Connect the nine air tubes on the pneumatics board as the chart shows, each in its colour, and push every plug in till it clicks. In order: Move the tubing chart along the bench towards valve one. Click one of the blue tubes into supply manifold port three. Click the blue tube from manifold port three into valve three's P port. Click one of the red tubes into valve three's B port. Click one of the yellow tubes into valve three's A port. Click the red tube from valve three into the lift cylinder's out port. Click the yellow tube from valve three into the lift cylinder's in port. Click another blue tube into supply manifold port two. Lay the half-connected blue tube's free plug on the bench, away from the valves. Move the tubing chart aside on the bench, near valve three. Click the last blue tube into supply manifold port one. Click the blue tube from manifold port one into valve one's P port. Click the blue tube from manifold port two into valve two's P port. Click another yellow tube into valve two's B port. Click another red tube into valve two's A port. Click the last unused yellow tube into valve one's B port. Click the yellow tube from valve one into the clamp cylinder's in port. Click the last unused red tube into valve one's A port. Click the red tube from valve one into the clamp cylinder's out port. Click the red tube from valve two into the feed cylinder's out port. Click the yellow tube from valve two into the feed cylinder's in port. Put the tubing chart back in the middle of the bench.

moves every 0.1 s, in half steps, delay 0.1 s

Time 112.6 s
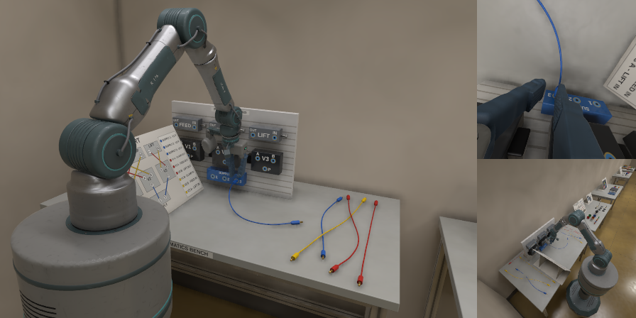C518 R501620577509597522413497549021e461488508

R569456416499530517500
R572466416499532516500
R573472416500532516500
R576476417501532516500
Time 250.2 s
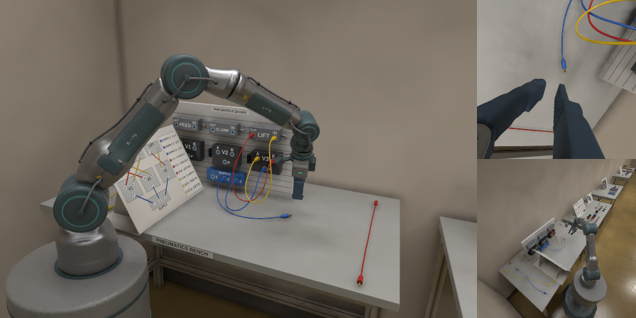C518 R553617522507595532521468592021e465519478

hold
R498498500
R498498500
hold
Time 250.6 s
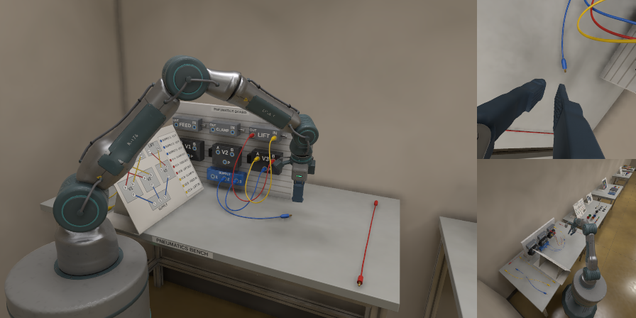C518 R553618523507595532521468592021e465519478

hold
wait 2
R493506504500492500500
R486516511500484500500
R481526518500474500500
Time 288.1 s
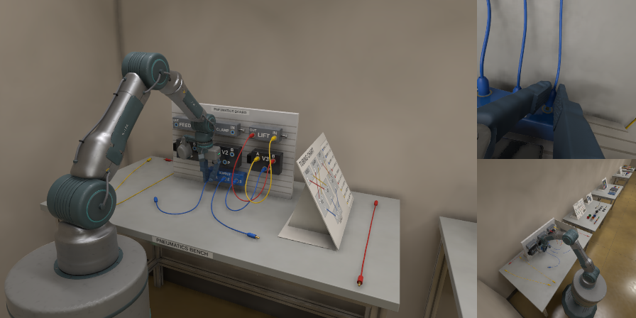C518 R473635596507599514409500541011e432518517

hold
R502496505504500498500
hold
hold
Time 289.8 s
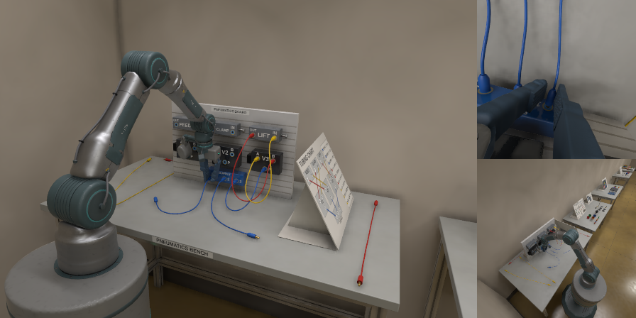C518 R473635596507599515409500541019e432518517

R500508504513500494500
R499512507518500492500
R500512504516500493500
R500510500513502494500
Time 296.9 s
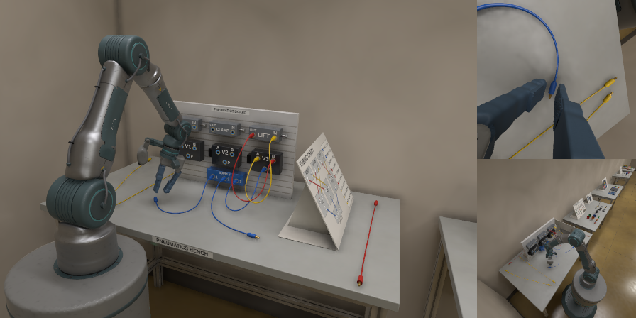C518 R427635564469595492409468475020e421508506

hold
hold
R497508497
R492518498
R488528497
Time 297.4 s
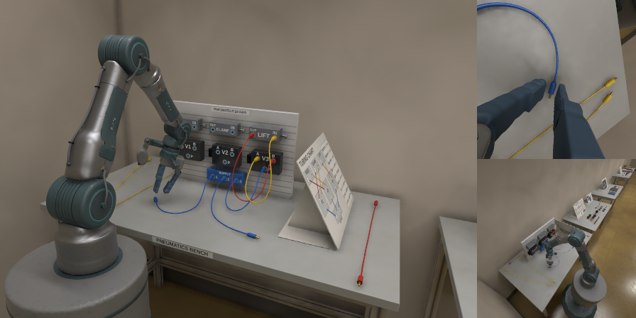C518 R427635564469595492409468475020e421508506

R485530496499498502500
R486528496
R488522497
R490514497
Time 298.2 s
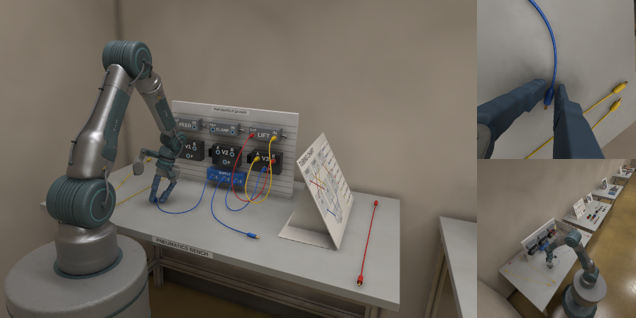C518 R422645563468594491409467474020e421512512

R502504499
R501504498
R501504498
R501504498500500500489
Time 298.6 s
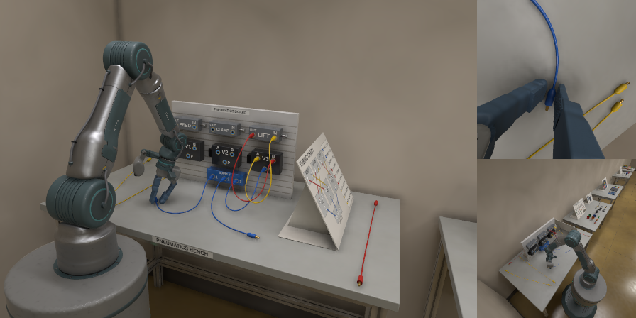C518 R423645563469595491409467474019e422512512

hold
R499504498
hold
hold
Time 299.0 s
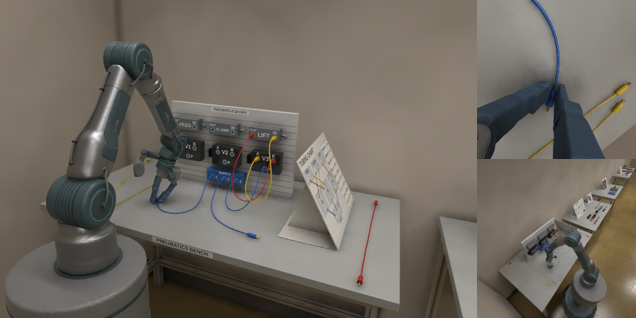C518 R423646563469595491409467474011e422512513

hold
R498476499500502500500
R501450502501504498500
R508430515504514495500
R517426531504526491500
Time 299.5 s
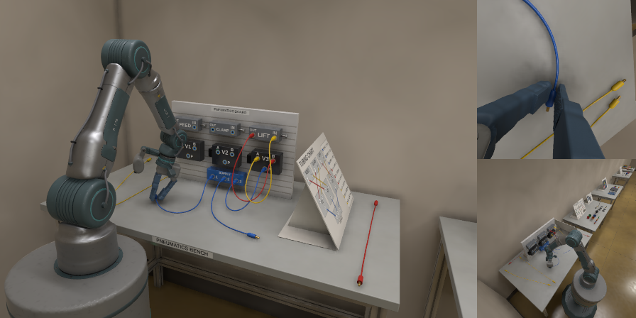C518 R423639564469595493408469476011e419508507

R526426549505534485500
R530430562507540483500
R536438570506542482500
R539446573506542480500
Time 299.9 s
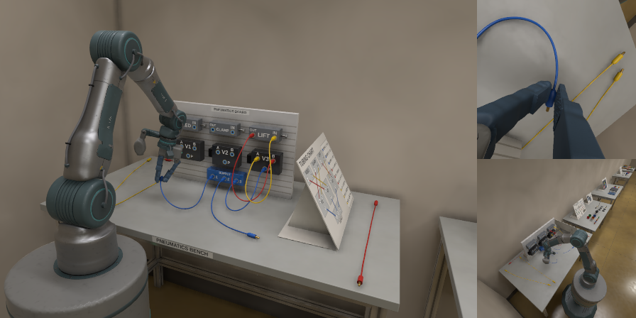C518 R429624576480598504402480502011e416505501

R539454576505542478500
R539462577503540479500
R539478573502534481500
R536494564502528485500
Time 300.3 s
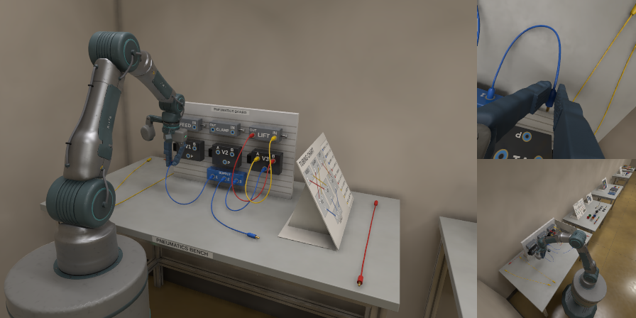C518 R438615593497600509405494531011e416508508

R528508552503518490500
R517516536502506495500
R508510518
hold
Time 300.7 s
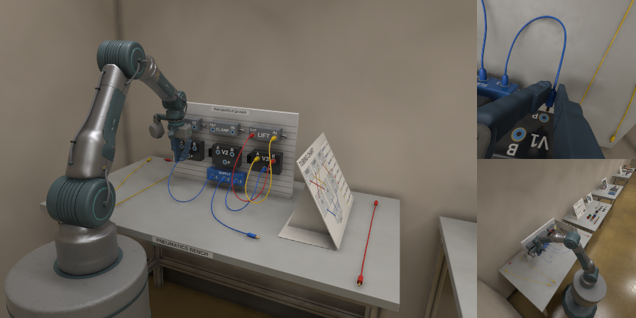C518 R443617603504600509409500541011e417512515

hold
hold
hold
hold
hold
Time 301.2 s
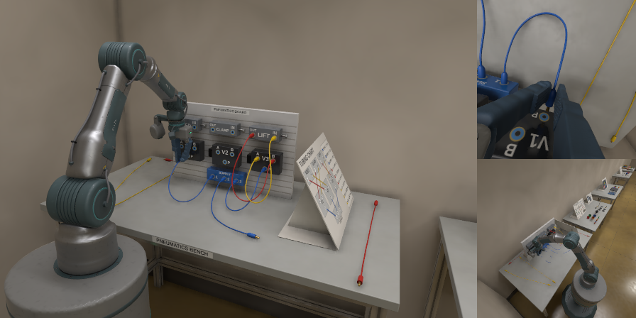C518 R443617603504599510409500541011e417512515

R504498505
R509498511
R509500511
R507498510502500499500
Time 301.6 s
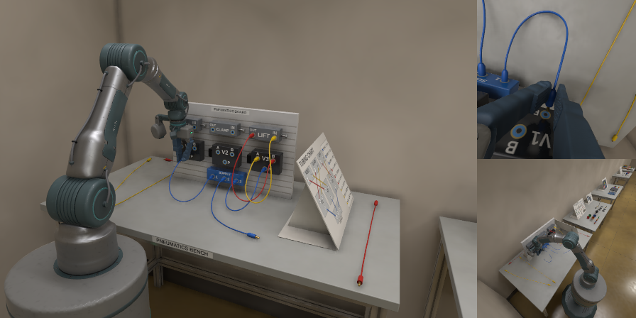C518 R445617605504599510409500541011e418514516

R503496507
R502496505
R502498504
R503498503
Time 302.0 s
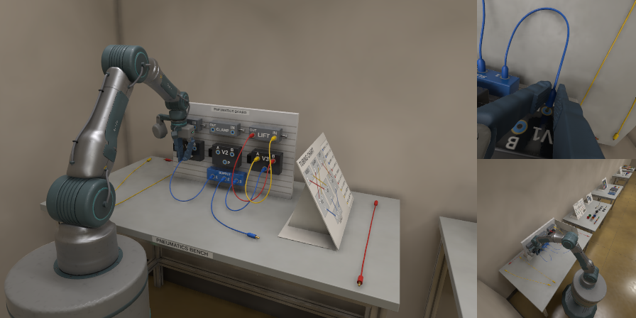C518 R445617607505599510409500541011e418514517

hold
hold
hold
R501496502504500498500
R502492505507500497500
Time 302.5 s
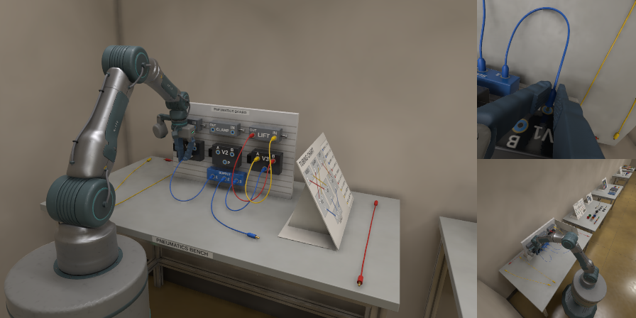C518 R446617607505599510409500541011e418515517

R503490507509500496500
R504488509509500496500
R504488509507500497504
hold
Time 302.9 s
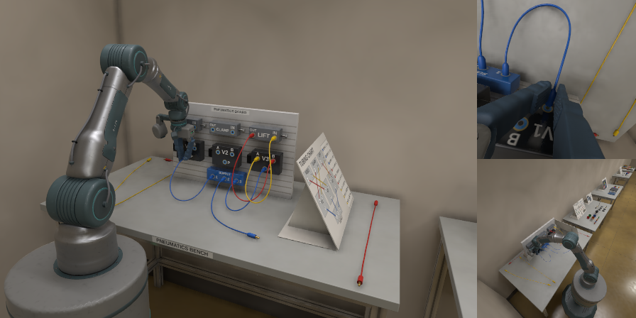C518 R446617608507599515409500541011e418514516

R503494503
hold
hold
R501498497500500500500
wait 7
R501496497500500500510
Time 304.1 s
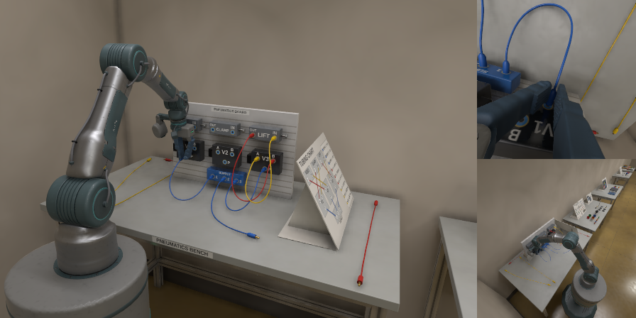C518 R446616609507599515409500541011e418513516

R501496497500500500507
hold
hold
R499500498504500498500
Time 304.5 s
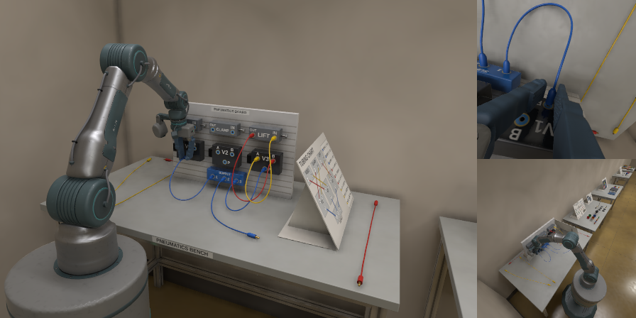C518 R446616609507599515409500541018e418513516

R500510500513500494500
R500516504520500491500
R501516502520500491500
R502512499515500493500
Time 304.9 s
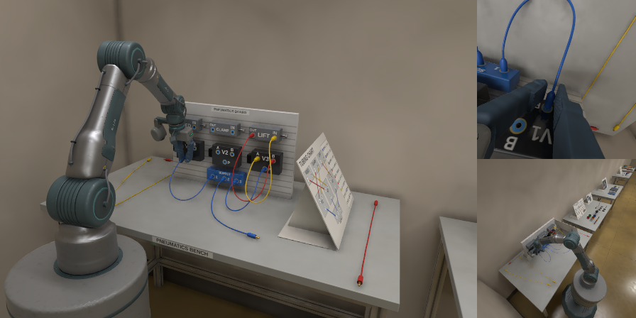C518 R446619610512596526409500541018e416511513

R501506497509502496500
hold
hold
R501496497501500502482
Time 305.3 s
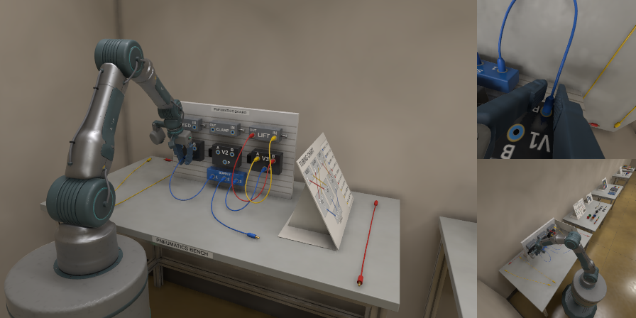C518 R446621610514594530409500542018e416511512

hold
R501498497500500500500
hold
hold
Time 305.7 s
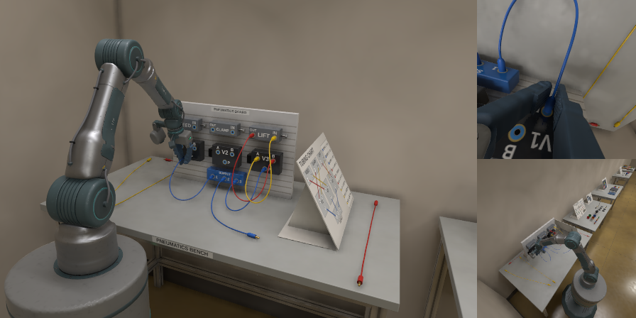C518 R447621610514594530409500542010e416511512

hold
hold
R499494498495498503500
R499492498487498506500
R500492500489500505500
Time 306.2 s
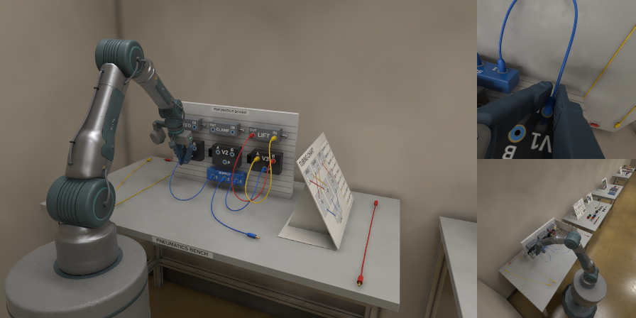C518 R447620609512596527409500541009e417512514

R503494505
R505496511500498500500
R507496514
R508494516
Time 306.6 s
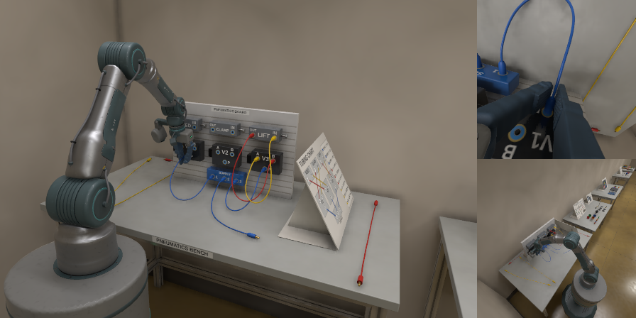C518 R447620609510597523409500542009e417513515

R508494516
R508494516
R506492513
R507492515
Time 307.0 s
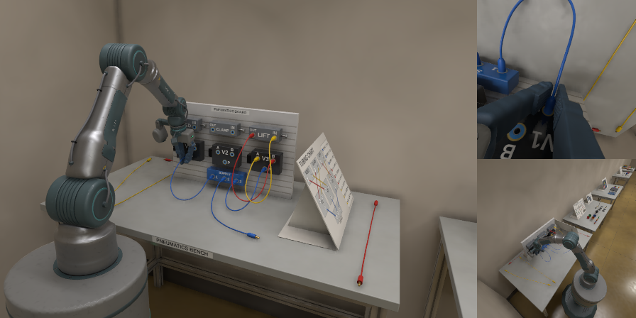C518 R447621610510597522409500542009e418514516

hold
R505490511
R502490504
R501490502
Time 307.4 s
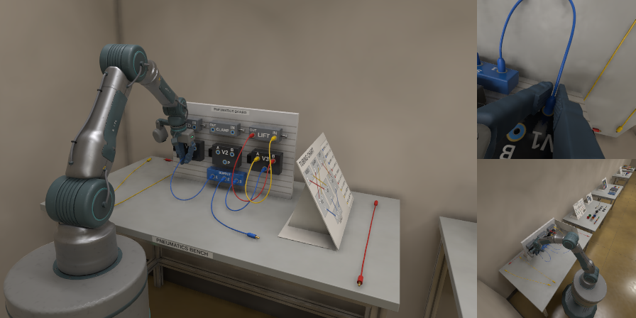C518 R447621611510597522409500542008e418514516

hold
hold
R500490500
R498490496
hold
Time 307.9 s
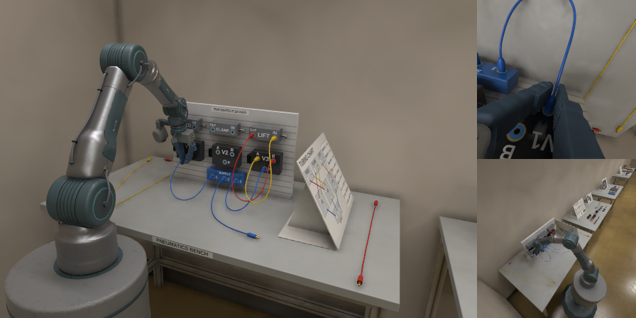C518 R447621611510597522409500542008e418513516

R498490496502500499512
hold
hold
hold
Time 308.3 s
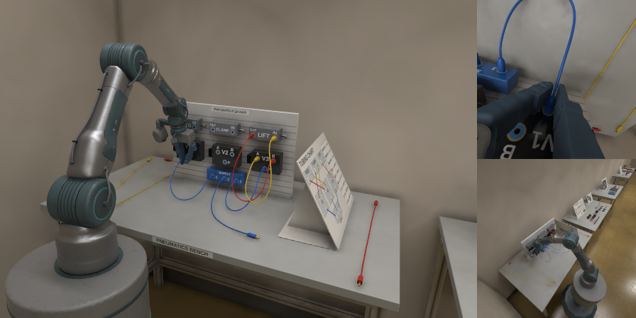C518 R447621611510597523409499542010e417513515

R500494496
R497476493
R492452484
R493432466501508502500
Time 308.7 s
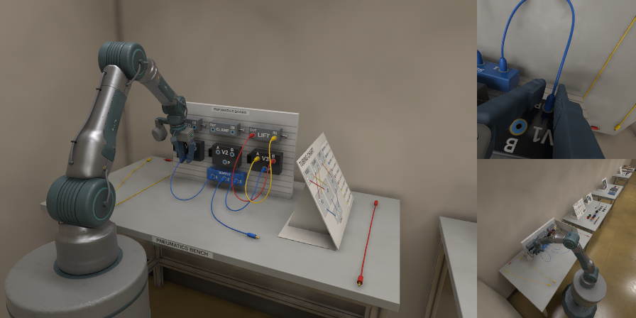C518 R446617610510597523409500542021e416510512

R499428445498516505500
R516438423498524505500
R530454404499532507500
R540470393499536510500
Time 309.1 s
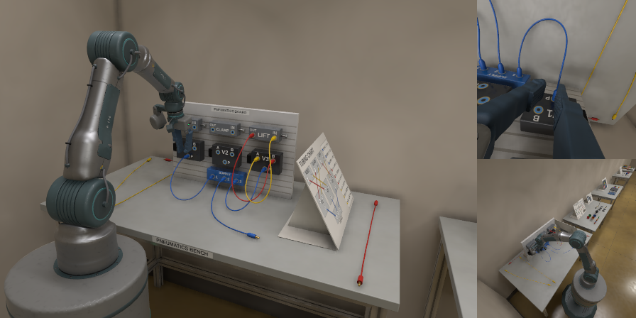C518 R448603596511597522416497554021e414503497

R547480393500536510500
R548490395500536510500
R549494395500536508500
R550498397499538510500
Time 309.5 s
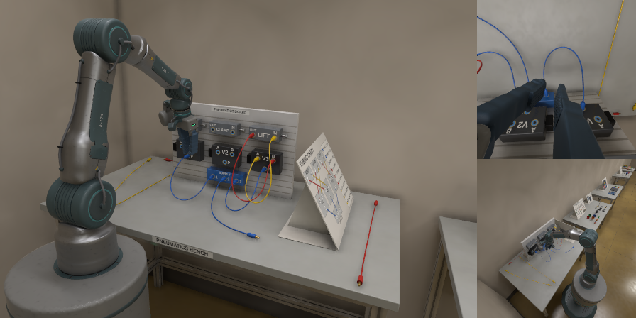C518 R458600573508597521434490574021e413498481

R552502398500538510500
R554506399502538508500
R553508399502538508500
R554510400503538508500
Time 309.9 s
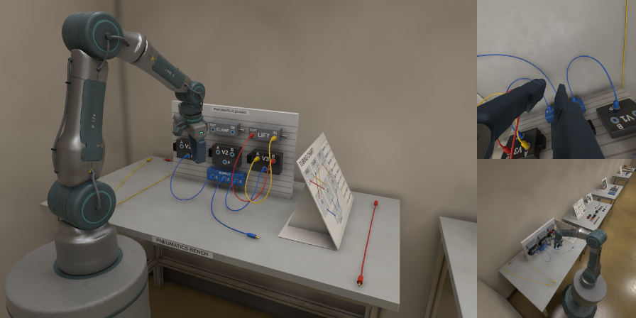C518 R469601552507598520458484590021e411496471

R556514401504536506500
R557518404505536506500
R557522407504538507500
R560526406505538507500
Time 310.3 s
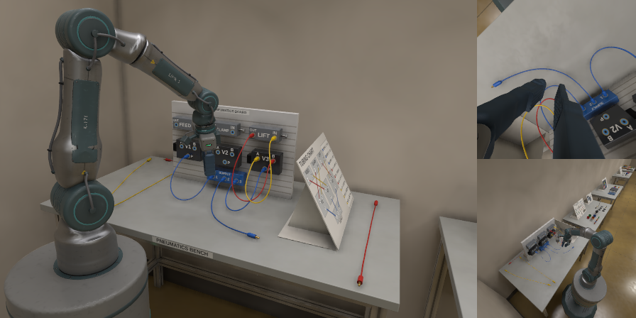C518 R481604531506597523485478596021e411495466

R562532409506536505500
R563538411506536504500
R564544417506536504500
R566556426506536503500
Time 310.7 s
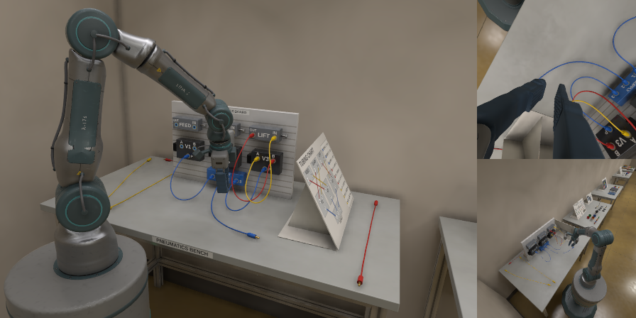C518 R494612512508596527513472595021e419496465

R565566437507534503500
R558570460504528501500
R546570485504522499500
R527562503502514499500
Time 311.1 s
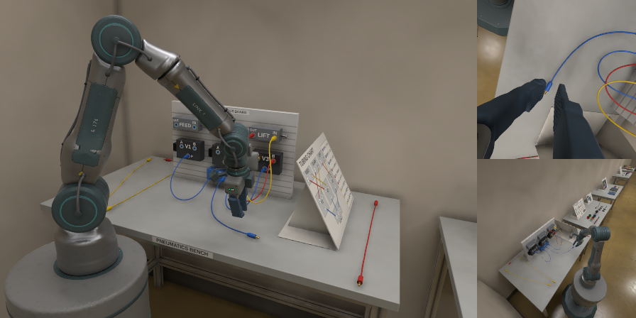C518 R508626501512595530535468588021e435500467

R512546508500508500500
R504524505
hold
hold
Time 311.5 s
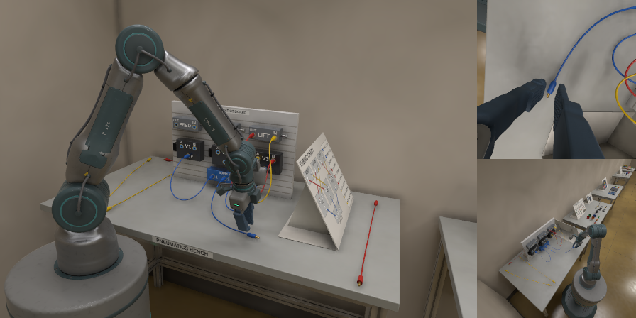C518 R511634502513595530540468586021e441503469

hold
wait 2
R498498501
hold
R496498502
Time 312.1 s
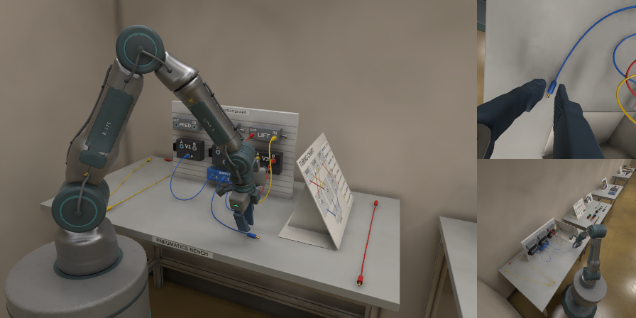C518 R511635502513595529539468586021e441503469

hold
hold
hold
R501506502499504498500
R504518505499508498500
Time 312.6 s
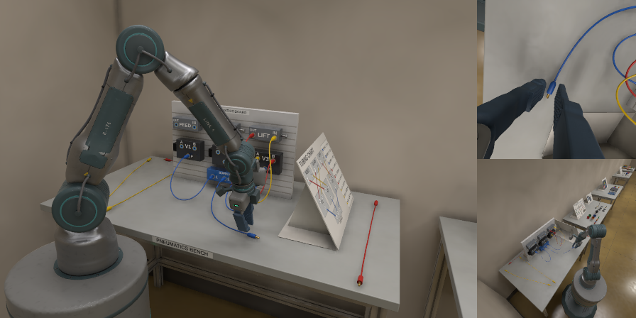C518 R511635503514595529540468586021e441503469

R504528509500512500500
R505534511502514499500
R506530511502512499500
R504522507499508498500
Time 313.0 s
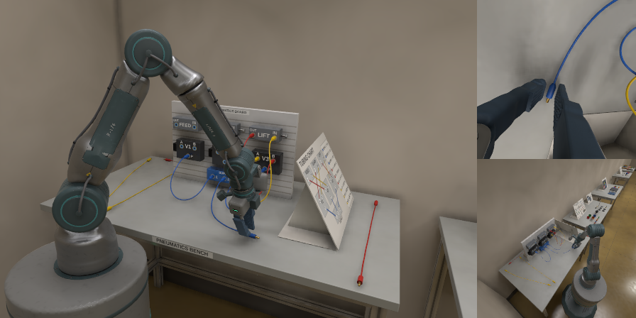C518 R512642505516595528547467582021e447506472

R503512505499504498500
R500508504
R501506502
R499504498
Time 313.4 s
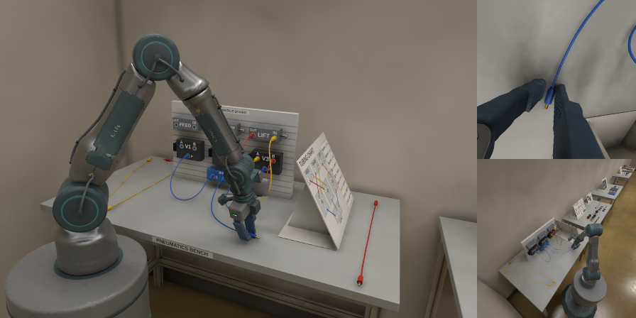C518 R513645506517595527549468581021e449507473

R496504498
R497506499
R497506499
R497506499500500500489
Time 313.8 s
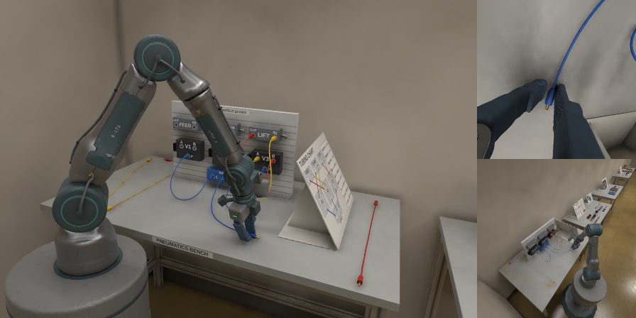C518 R513645506517595527549468581019e449507473

hold
hold
hold
hold
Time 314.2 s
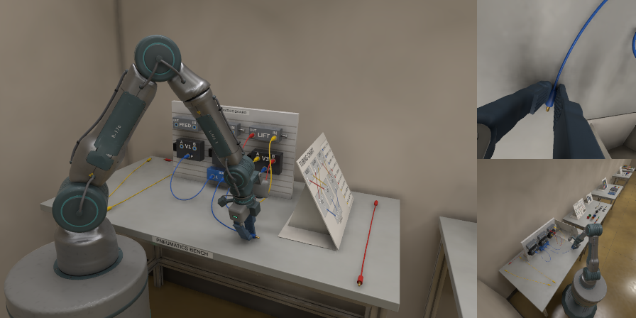C518 R513646505517595527550468581011e450508473

hold
R498478501
R496448500
R485418495502500499500
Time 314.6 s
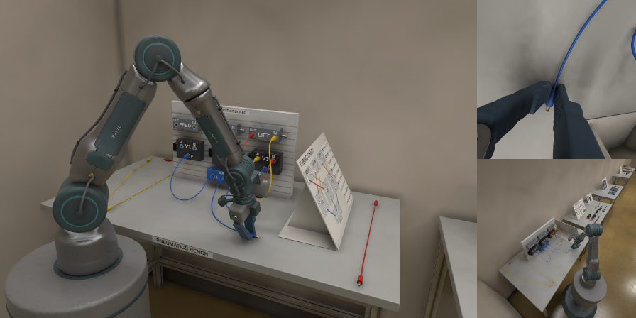C518 R513643506517595527550468581011e445505472

R476402491502496499500
R464394499498484501500
R454396509495470503500
R449406524495460503500
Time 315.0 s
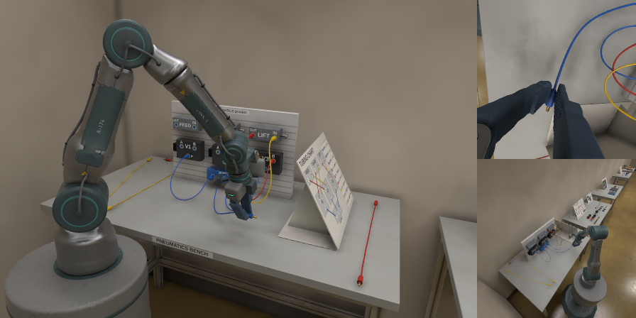C518 R507622505516595528543468585011e427498467

R446418535495456503500
R445434547493452503500
R443450556492450502500
R447464565492450501500
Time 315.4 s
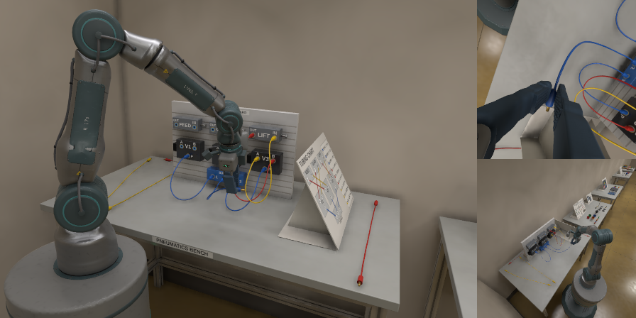C518 R496606514506596526512473596011e416496466

R450472569492450499500
R454482574492448498500
R457492576492448497500
R462500578493450495500
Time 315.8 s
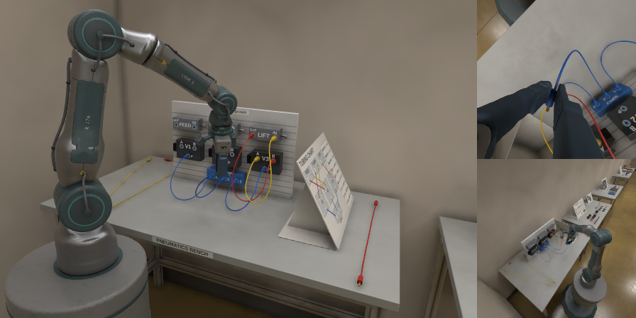C518 R486601529499598519475481595011e417496470

R468506580493452494500
R472510584494452493500
R477516587496452491500
R485520590497452491500
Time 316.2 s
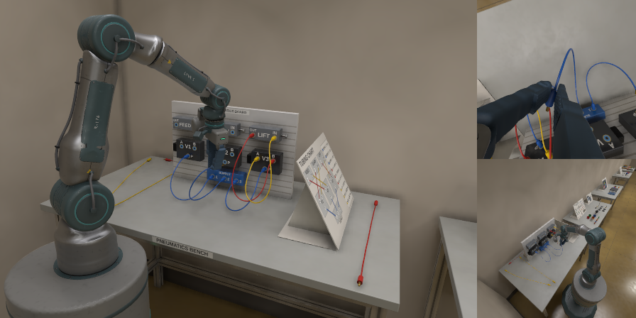C518 R480603547498599512441489580011e421499480

R491524592497454490500
R500530593498458490500
R507534595501460489500
R514532589501466492500
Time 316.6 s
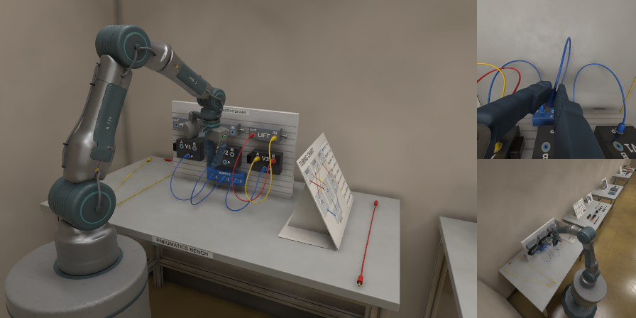C518 R479609568502600509417496556011e428505495

R519530578501474494500
R518528558503484496500
R515522539
R509510520
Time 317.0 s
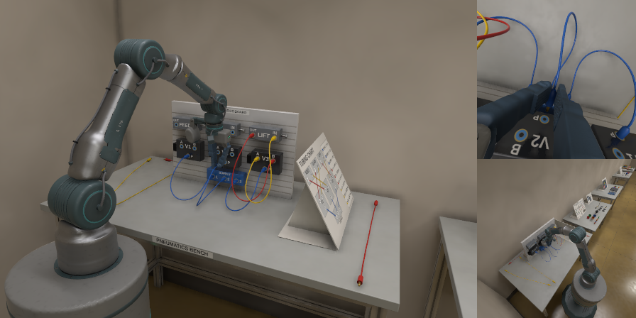C518 R483616583504600509409500541011e433512507

R502502505502500499500
hold
hold
hold
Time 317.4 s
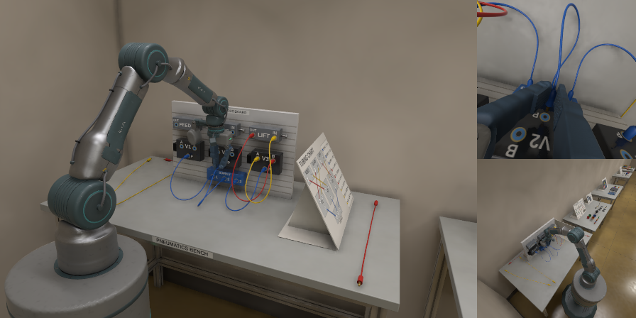C518 R484617585504599510409500541011e433512507

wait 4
R501496497
hold
hold
hold
